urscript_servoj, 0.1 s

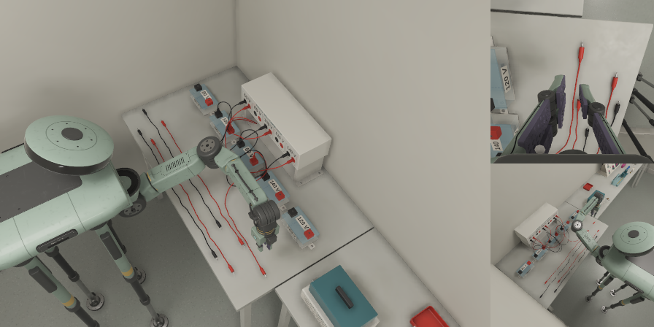R joints 4 108 79 87 -108 -102 -8, 572 -408 160, 0 0 -100, -100 -7 0, 19. Torso joints 589. Base. Camera 164 -962 1669, 29 49 -82, 86 -52 0
servoj([0.0659, 1.8836, 1.3804, 1.5149, -1.8798, -1.7736, -0.1366])
rq_move(215)
set_torso([0.589])
set_base([0.000, 0.000, 0.0000])

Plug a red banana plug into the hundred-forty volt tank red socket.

servoj([0.0994, 1.8464, 1.4152, 1.5559, -1.8469, -1.7206, -0.0708])
set_base([0.000, 0.000, 0.0001])
